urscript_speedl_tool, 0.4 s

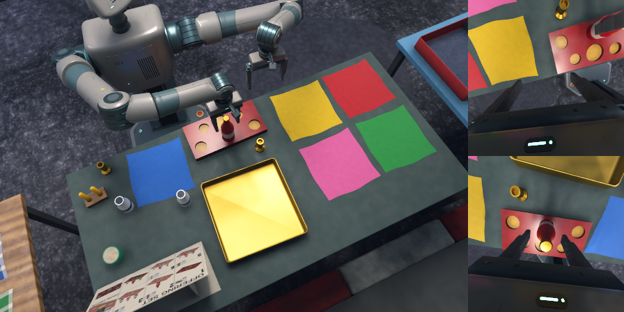R -80 1136 637, 0 100 0, -91 0 -41, 82. L 80 1084 803, 0 100 0, -96 0 -30, 128. Base. Camera 1274, -4 92 40, 100 4 0

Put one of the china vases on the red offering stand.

speedl(in_tool([0.000, 0.001, -0.079, 0.00, 0.00, 0.00]), a=5) # right
rq_move(91) # right
speedl(in_tool([-0.002, 0.000, -0.078, 0.00, 0.00, 0.00]), a=5) # left
rq_move(0) # left
set_base([0.000, 0.000, 0.000])
